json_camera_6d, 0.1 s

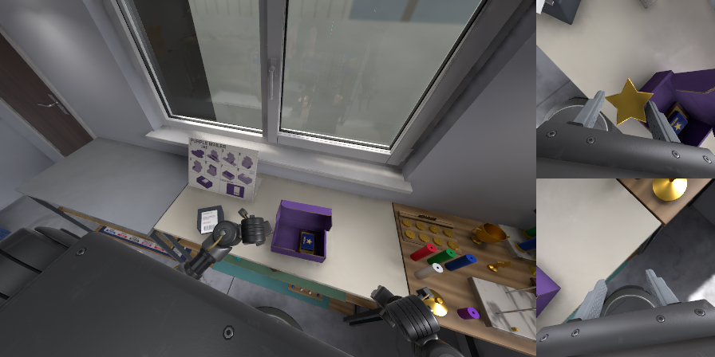R 388 414 591, 27 45 85, 65 57 -51, 64. L -38 232 744, 3 34 94, 92 -37 10, 66. Base. Camera 863, 0 -67 -74
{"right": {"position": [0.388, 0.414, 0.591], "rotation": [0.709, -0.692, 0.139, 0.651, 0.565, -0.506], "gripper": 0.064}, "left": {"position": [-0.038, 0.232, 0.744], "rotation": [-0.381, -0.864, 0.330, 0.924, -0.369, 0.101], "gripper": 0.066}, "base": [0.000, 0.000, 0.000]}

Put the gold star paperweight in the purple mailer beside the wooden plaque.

{"right": {"position": [0.388, 0.414, 0.591], "rotation": [0.709, -0.691, 0.140, 0.651, 0.566, -0.506], "gripper": 0.064}, "left": {"position": [0.027, 0.252, 0.744], "rotation": [-0.274, -0.890, 0.365, 0.961, -0.265, 0.074], "gripper": 0.060}, "base": [0.000, 0.000, 0.000]}
